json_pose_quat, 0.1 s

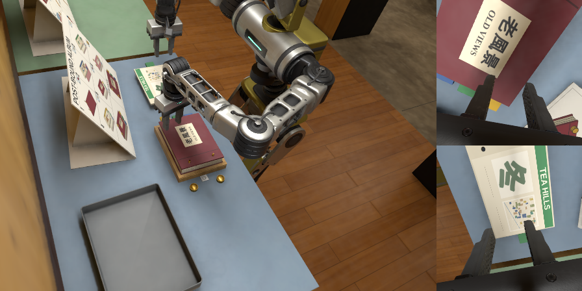R 307 -239 141, 0 0 -100, 100 -6 0, 40. L 399 43 91, 0 0 -100, 97 23 0, 38. Base. Camera 759 708 906, -42 -49 -76, -86 49 16
{"right": {"position": [0.307, -0.239, 0.141], "rotation": [0.001, -0.728, -0.685, 0.000], "gripper": 0.040}, "left": {"position": [0.399, 0.043, 0.091], "rotation": [0.002, -0.619, -0.785, -0.001], "gripper": 0.038}, "base": [0.000, 0.000, 0.000]}

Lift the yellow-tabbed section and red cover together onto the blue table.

{"left": {"position": [0.397, 0.011, 0.092], "rotation": [0.002, -0.679, -0.734, -0.001]}}
